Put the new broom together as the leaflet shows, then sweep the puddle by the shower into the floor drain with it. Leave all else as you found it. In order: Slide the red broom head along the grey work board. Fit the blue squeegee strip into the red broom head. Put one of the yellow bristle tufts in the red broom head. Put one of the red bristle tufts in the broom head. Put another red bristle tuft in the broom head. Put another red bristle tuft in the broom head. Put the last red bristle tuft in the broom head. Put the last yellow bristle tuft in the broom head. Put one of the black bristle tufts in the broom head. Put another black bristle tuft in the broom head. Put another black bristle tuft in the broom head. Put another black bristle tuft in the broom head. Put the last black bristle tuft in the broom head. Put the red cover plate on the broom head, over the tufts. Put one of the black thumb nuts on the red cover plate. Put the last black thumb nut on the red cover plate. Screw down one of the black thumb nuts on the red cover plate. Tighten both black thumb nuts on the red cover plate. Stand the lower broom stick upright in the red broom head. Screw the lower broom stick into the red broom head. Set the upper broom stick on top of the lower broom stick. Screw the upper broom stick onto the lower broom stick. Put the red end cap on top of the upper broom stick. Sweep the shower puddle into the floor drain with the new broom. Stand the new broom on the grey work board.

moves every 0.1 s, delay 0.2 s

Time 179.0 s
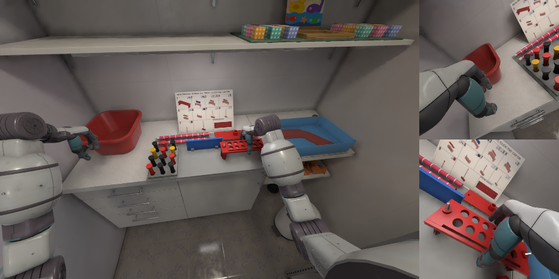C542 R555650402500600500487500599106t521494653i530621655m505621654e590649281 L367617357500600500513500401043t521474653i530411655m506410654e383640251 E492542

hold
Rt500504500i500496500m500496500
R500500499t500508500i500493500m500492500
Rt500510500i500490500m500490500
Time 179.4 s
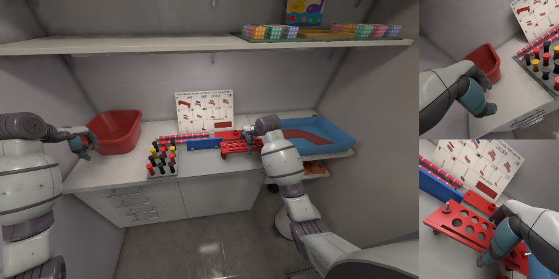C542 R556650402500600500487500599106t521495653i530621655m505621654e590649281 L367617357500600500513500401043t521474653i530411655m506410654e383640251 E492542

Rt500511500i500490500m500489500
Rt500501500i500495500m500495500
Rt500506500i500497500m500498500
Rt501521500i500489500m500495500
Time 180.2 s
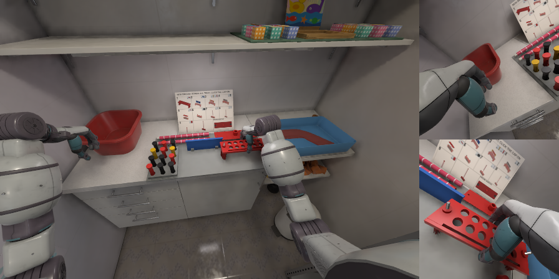C542 R556650402500600500487500599084t521506653i530610655m505610654e590649281 L367617357500600500513500401043t521474653i530411655m506410654e383640252 E492542

hold
Rt502536496
hold
Rt501534497i500478499m500487499
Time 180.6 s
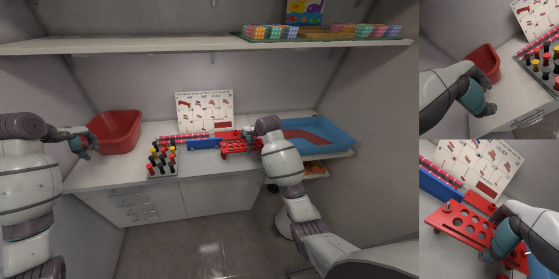C542 R556650402500600500487500599084t522506653i530610655m506610655e590649281 L367617357500600500513500401043t521474653i530411655m506410654e383640251 E492542

Rt501533497
R500500500
R494496499t501532497i499479499
R484490497
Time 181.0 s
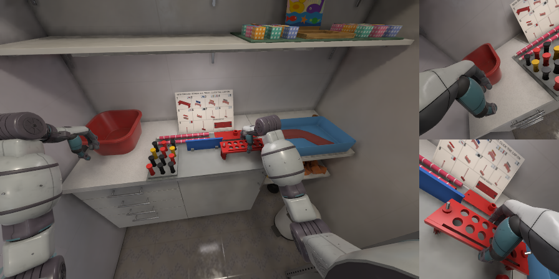C542 R556650402500600500487500599084t522506653i530610655m506610655e590649281 L367617357500600500513500401043t521474653i530411655m506410654e383640251 E492542

R470488493
R457491488
R448496483
R446498481
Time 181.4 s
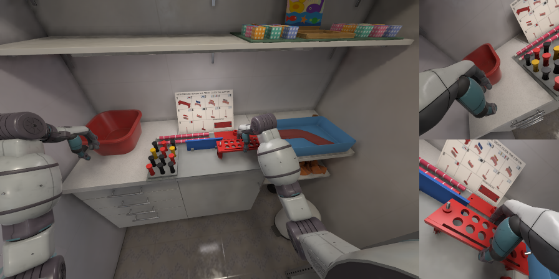C542 R548646400500600500487500599084t522506653i530610655m505610655e587649282 L367617357500600500513500401043t521474653i530411655m506410654e383640251 E492542

R447499479
R448500478
R449500476
R450499476e488502500
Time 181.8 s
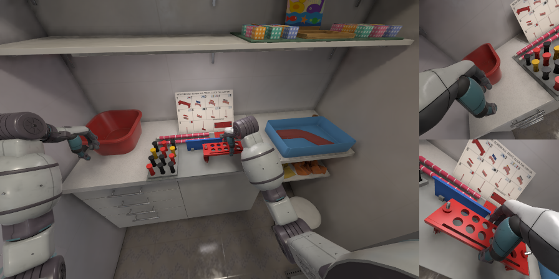C542 R524646391500600500487500599084t522506653i530610655m505610655e574653281 L367617357500600500513500401043t521474653i530411655m506410654e383640251 E492542

R457503479e496500501
R471508486
R484511492
R493506497
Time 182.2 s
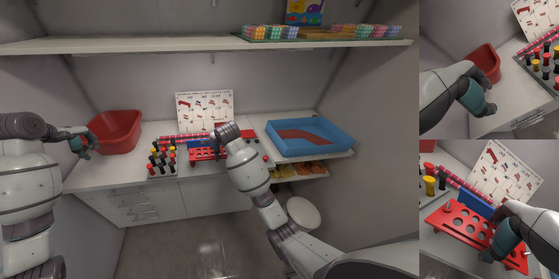C542 R508647384500600500487500599084t522506653i530610655m505610655e570654281 L367617358500600500513500401043t521474653i530411655m506410654e383640252 E492542

L500499500
hold
hold
R501500499t500524499i500484500m500491499
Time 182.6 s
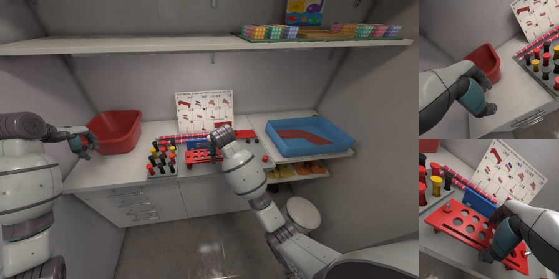C542 R505649382500600500487500599084t522506653i530610655m505610655e568655280 L367617358500600500513500401043t521474653i530411655m506410654e383640252 E492542

Rt500508500i500495500m500497500
R500501500t500499500i500501500m500501500
hold
R500500500i500501500m500501500
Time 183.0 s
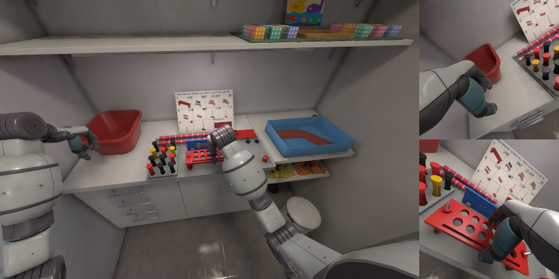C542 R505650382500600500487500599086t521504653i530611655m505611655e569655279 L367617358500600500513500401043t521474653i530411655m506410654e383640252 E492542

Rt500501500i500501500m500501500
Rt500498500i500503500m500503500
Rt500494500i500506500m500506500
Rt500492500i500507500m500507500
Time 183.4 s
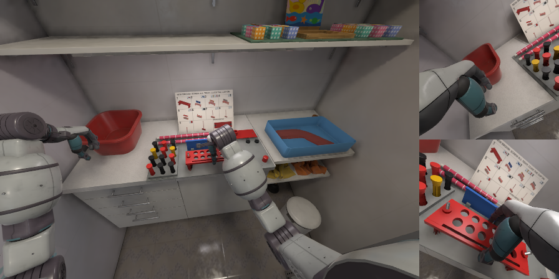C542 R505650382500600500487500599089t521503653i530612655m505612655e569655279 L367617358500600500513500401043t521474653i530411655m506410654e383640252 E492542

Rt500496500i500504500m500504500
hold
Rt500501500
hold
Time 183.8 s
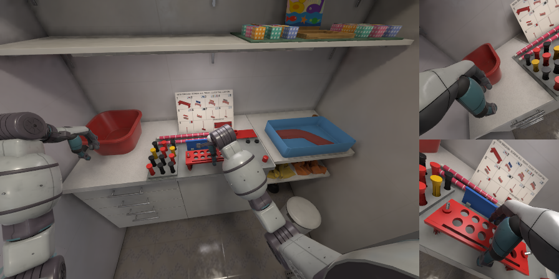C542 R505650382500600500487500599103t521496653i530619655m505619655e569655279 L367617358500600500513500401043t521474653i530411655m506410654e383640252 E492542

hold
R500501500
hold
hold
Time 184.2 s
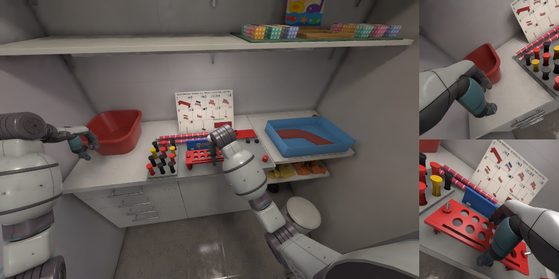C542 R505650382500600500487500599102t521497653i530619655m505619655e569655279 L367617358500600500513500401043t521474653i530411655m506410654e383640252 E492542

hold
R500491500
R500482500
R499477501e507490518
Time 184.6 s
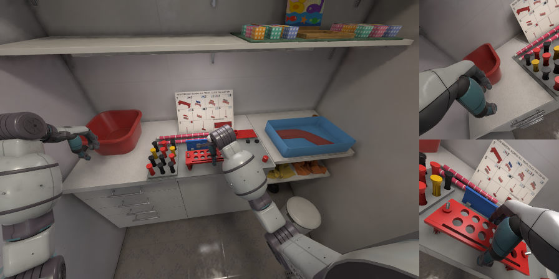C542 R505649382500600500487500599102t521497653i530619655m505619655e568655280 L367617357500600500513500401043t521474653i530411655m506410654e383640251 E492542

R499480501e516487521
R500487501e514490515
hold
hold
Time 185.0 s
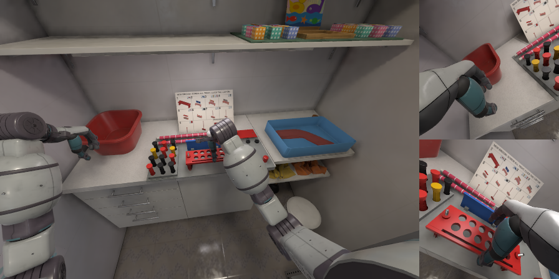C542 R505642382500600500487500599102t521497653i530619655m505619655e571652285 L367617357500600500513500401043t521474653i530411655m506410654e383640252 E492542

hold
hold
hold
R497498509t500502500i500498500m501499500
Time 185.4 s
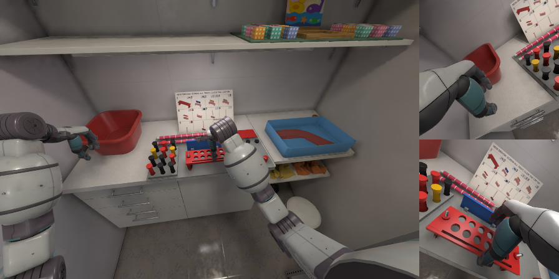C542 R505641382500600500487500599102t521497653i530619655m505619655e573651287 L367617358500600500513500401043t521474653i530411655m506410654e383640252 E492542

R493496518t500506500i500495500m501495500
R489493525t500509500i500492500m500492500
R488494527t500510500i500490500m500490500
R488494529t500510500i500490500m500489500
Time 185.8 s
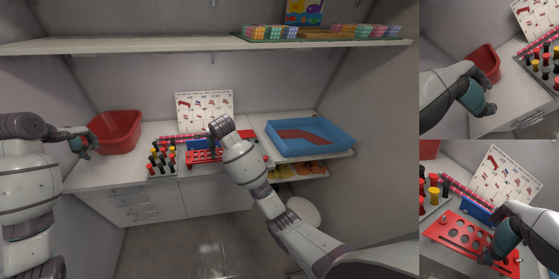C542 R503640387500600500487500599094t522501653i530615655m506616655e570649289 L367617358500600500513500401043t521474653i530411655m506410654e383640252 E492542

R488495529501500500500t500511500i500490500m500489500e497484525
R489496528t500511500i500490500m500489500e505480527
R490498529t500510500i500489500m500490500e502481524
R489499529t500509500i500489500m500489500
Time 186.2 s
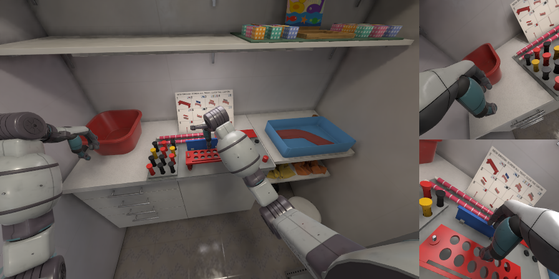C542 R498638398500600500487501599068t522514653i530602655m506602655e566644298 L367617357500600500513500401043t521474653i530411655m506410654e383640252 E492542

R490501528t500509500i500489500m500489500
R490503524t500509500i500489500m500489500e498487516
R493503520t500509500i500495500m500495500e507485517
R497501512t500503500i500496500m500496500e509489511
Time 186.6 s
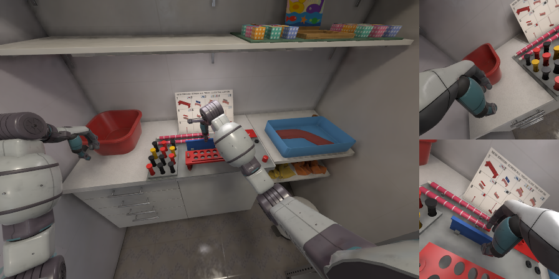C542 R494638410500600499487501599042t522526653i530588655m506588655e564638307 L367617358500600500513500401043t521474653i530411655m506410654e383640252 E492542

R500501504t500503500
Ri500497499m500498499
Rt500508499i500494499m500497499
Rt500502500i501500500m500499500
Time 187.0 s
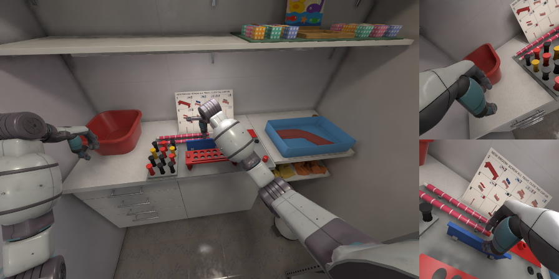C542 R492638414500600500487500599030t522532653i530582655m506582655e566633312 L367617357500600500513500401043t521474653i530411655m506410654e383640251 E492542

R501505499i500502500m500501500
R502515497
R502522496i500501500m500501500
R501522497
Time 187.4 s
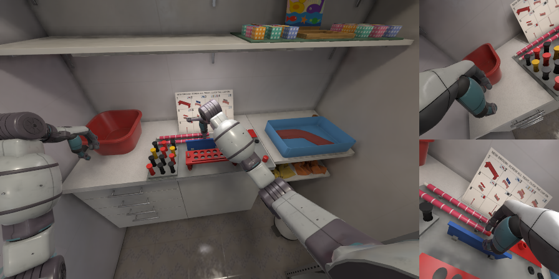C542 R492640414500600500487500599026t522535653i530581654m506582654e567634311 L367617358500600500513500401043t521474653i530411655m506410654e383640252 E492542

R500516499
R500509499
hold
R500500500
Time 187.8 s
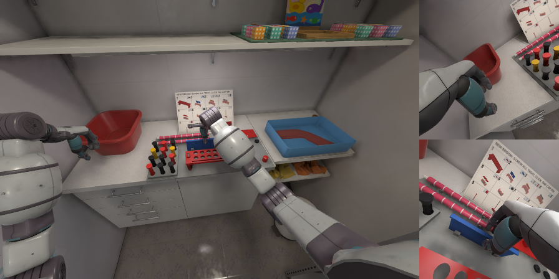C542 R493647413500600500487500599027t522534653i530582654m506582654e567637308 L367617357500600500513500401043t521474653i530411655m506410654e383640252 E492542

hold
Rt500502500m500499500
Rt500505500i500497500m500495500
Rt500505500
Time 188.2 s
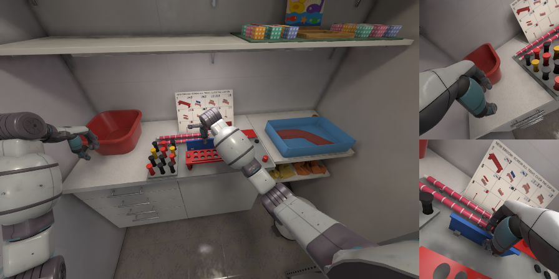C542 R493648413500600500487500599027t522535653i530582654m506582654e568637307 L367617357500600500513500401043t521474653i530411655m506410654e383640252 E492542

Rt500505500i500496500m500495500
Rt500505500i500496500m500495500
Rt500504500i500496500m500495500
Rt500505500i500496500m500495500
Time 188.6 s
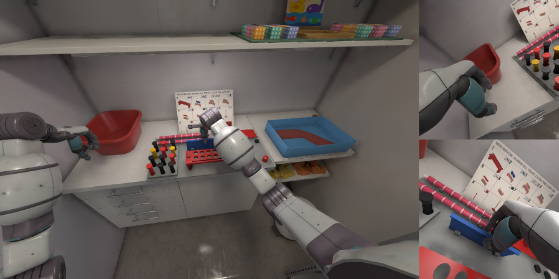C542 R493648413500600500487500599017t522540653i530578654m506576654e568637307 L367617357500600500513500401043t521474653i530411655m506410654e383640252 E492542

Rt500505500i500496500m500495500
Rt499500500i500496501m500501500
Ri500496500m500501499
Rt500509498i500497499m500496499
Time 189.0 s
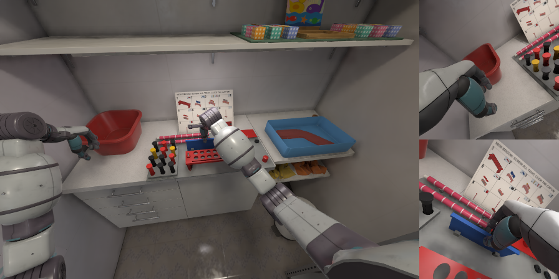C542 R493648413500600500487500599009t522543654i530573655m506572655e568637307 L367617358500600500513500401043t521474653i530411655m506410654e383640252 E492542

Rt502523492i499490495m500491497
Rt504534486i499482492m500488495
Rt505536484i499479491m501487494
R501500500m501486494
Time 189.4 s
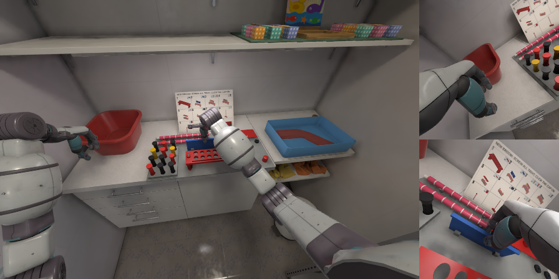C542 R493648412500600500487500599006t521545653i530572654m506572655e568637307 L367617357500600500513500401043t521474653i530411655m506410654e383640251 E492542

hold
hold
Rt505534485
hold
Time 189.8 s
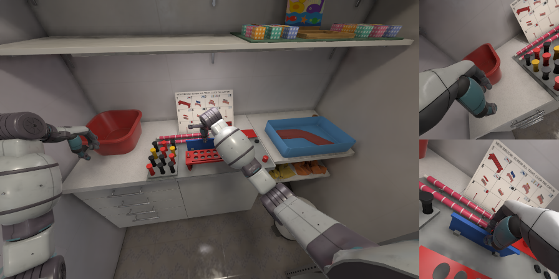C542 R493648413500600500486500599006t521546653i529572654m505572655e568637307 L367617357500600500513500401043t521474653i530411655m506410654e383640252 E492542

hold
R500490501
R501479501
R503467501
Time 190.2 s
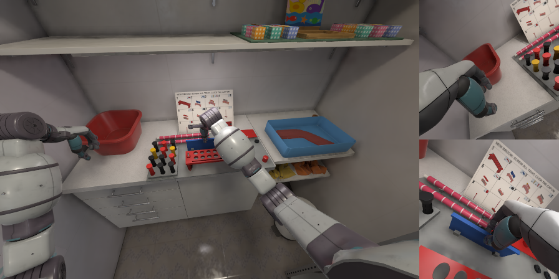C542 R493648412500600500486500599006t521546653i529572654m505572655e568637307 L367617357500600500513500401043t521474653i530411655m506410654e383640252 E492542

R508461500
R513455499
R517453494
R517466476500500500500e516496501
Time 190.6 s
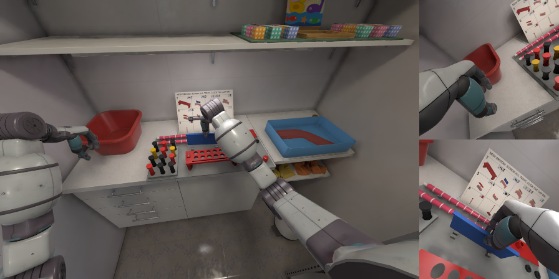C542 R495634413500600500486500599005t522546653i529572654m505571655e568634311 L367617357500600500513500401043t521474653i530411655m506410654e383640251 E492542

R515482459
R512495447501500499500
R511498445
R510502444500500500500
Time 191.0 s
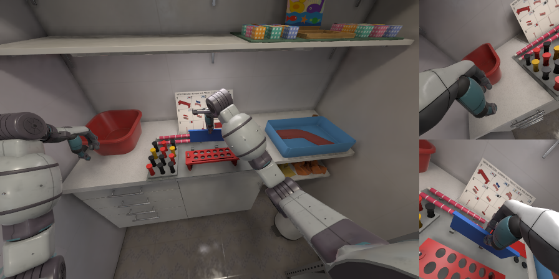C542 R501622401500600501487499599005t522546653i529572654m505571655e573632311 L367617357500600500513500401043t521474653i530411655m506410654e383640251 E492542

R509505447t503534485m501487493
R507511455499499500500
R505512467
R503510482
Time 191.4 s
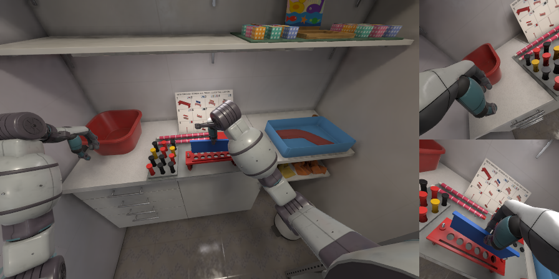C542 R505623380499600503487497599005t522546653i529572654m505571654e581640300 L367617357500600500513500401043t521474653i530411655m506410654e383640252 E492542

R501504494
hold
R499500500
hold
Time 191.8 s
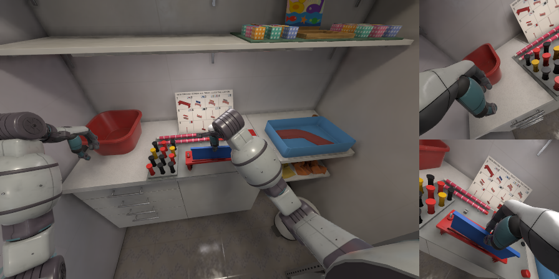C542 R506626373500600503486497599005t522546653i529572654m505571654e584643294 L367617357500600500513500401043t521474653i530411655m506410654e383640252 E492542

hold
R500501500500498500500
R499502500500496500500
R499503500500495501500
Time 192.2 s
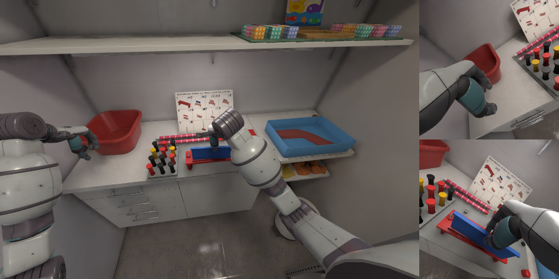C542 R506626373500600502485498599005t522546653i529572654m505571654e584643294 L367617357500600500513500401043t521474653i530411655m506410654e383640252 E492542

R500502499499496501500
R500502499
R500500500500499500500
hold
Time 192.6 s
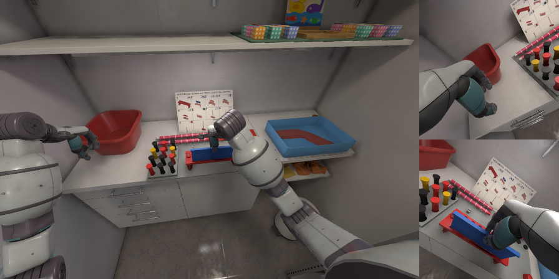C542 R506627373499600502480498598005t522546653i529572654m505571654e585644293 L367617357500600500513500401043t521474653i530411655m506410654e383640251 E492542

Rt502533486
hold
R499500500
R499501501
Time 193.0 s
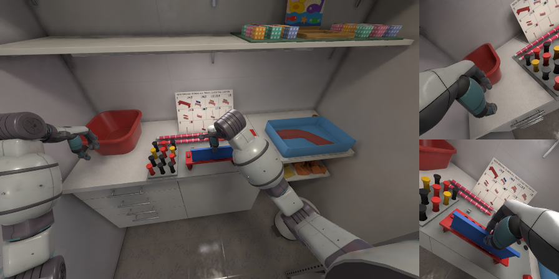C542 R506627373499600502479498598005t521546653i529572654m505571654e585643293 L367617357500600500513500401043t521474653i530411655m506410654e383640251 E492542

R499502501
R499504501
R500505500
R500500500
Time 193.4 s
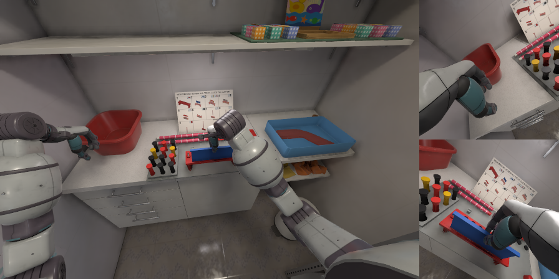C542 R506628374499600502479498598005t521546653i529572654m505571654e585644293 L367617357500600500513500401043t521474653i530411655m506410654e383640251 E492542

hold
hold
R500500500
hold
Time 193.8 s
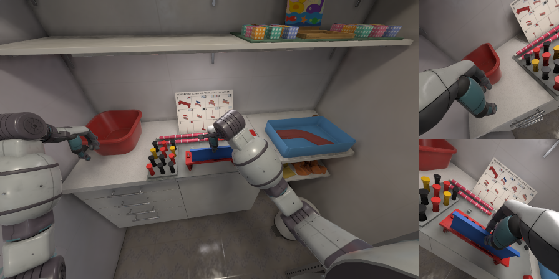C542 R506628374499600502479498598005t521546653i529572654m505571654e585644293 L367617357500600500513500401043t521474653i530411655m506410654e383640251 E492542

hold
hold
R500499500
R500499499
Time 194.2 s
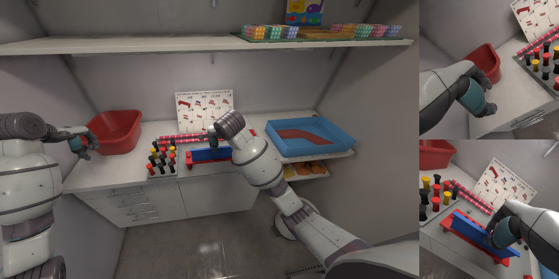C542 R506628373499600502479498598005t521546653i529572654m505571654e585644293 L367617357500600500513500401043t521474653i530411655m506410654e383640252 E492542

R500500499500501500500
R500500499
hold
hold
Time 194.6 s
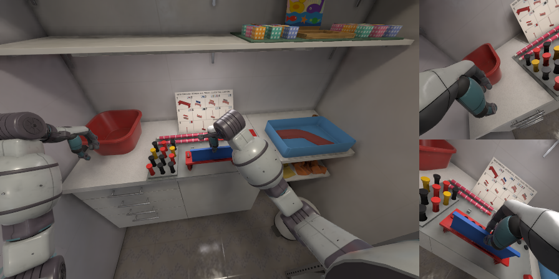C542 R506628373499600502480498598005t521546653i529572654m505571654e585644293 L367617357500600500513500401043t521474653i530411655m506410654e383640251 E492542

hold
hold
R500502500t501533486m502486493
R500505500
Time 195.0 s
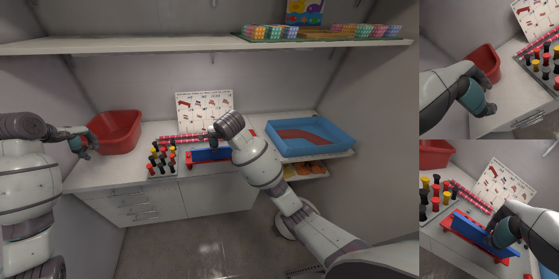C542 R506628373499600502480498598005t521546653i529572654m505571654e585644293 L367617357500600500513500401043t521474653i530411655m506410654e383640251 E492542

R500507500
R500506500
hold
hold
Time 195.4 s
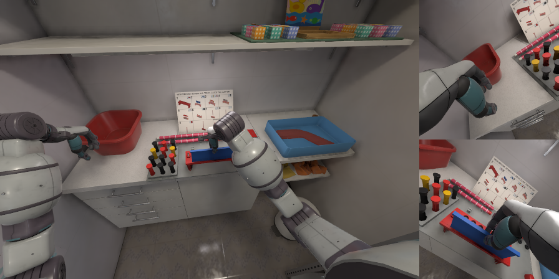C542 R506630373499600502480498598005t521546653i529572654m506571654e585644292 L367617357500600500513500401043t521474653i530411655m506410654e383640251 E492542

hold
R500508500
R500517500
R501522499
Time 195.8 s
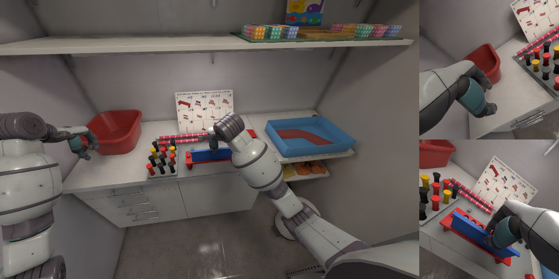C542 R506631373499600502480498598005t521546653i529572654m506571654e586645291 L367617357500600500513500401043t521474653i530411655m506410654e383640252 E492542

R500521499
R500522500
R500522500
R500521500
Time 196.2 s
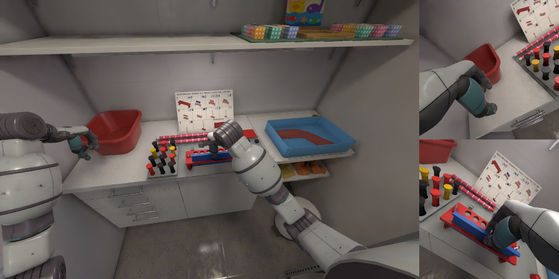C542 R506640373499600502480498598005t521546653i529572654m506571654e587647286 L367617357500600500513500401043t521474653i530411655m506410654e383640252 E492542

R500519500
R500512500
hold
hold
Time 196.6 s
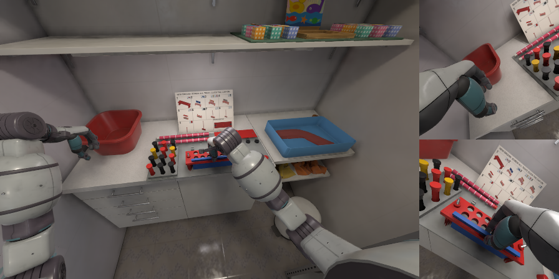C542 R506646374499600502480498598005t521545653i529571654m506571654e588649283 L367617358500600500513500401043t521474653i530411655m506410654e383640252 E492542

hold
hold
R500500501500500500500
hold
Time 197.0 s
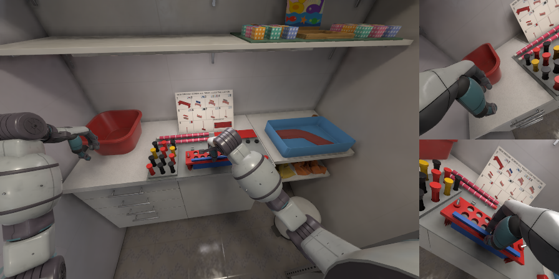C542 R505646374499600503480497598005t521545653i529571654m506571654e588649282 L367617358500600500513500401043t521474653i530411655m506410654e383640252 E492542

hold
hold
hold
hold
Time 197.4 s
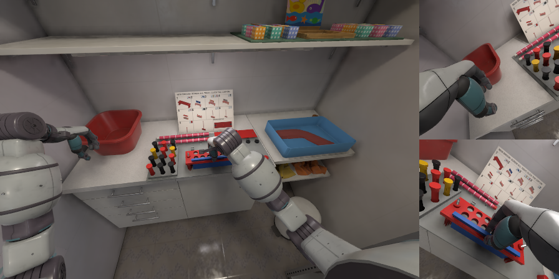C542 R505646373499600503480497598005t521545653i529572654m506571654e588649282 L367617357500600500513500401043t521474653i530411655m506410654e383640251 E492542

R500500500
hold
hold
hold
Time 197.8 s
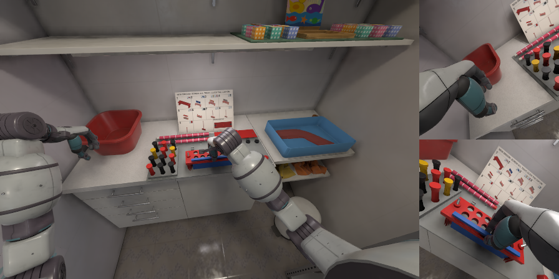C542 R505646374499600503480497598005t521545653i529572654m506571654e588649282 L367617357500600500513500401043t521474653i530411655m506410654e383640252 E492542

Rt500521492i501487495m500492496
Rt500504499i500498499m500498499
Rt500499500i499500500m500501500
Ri499500500
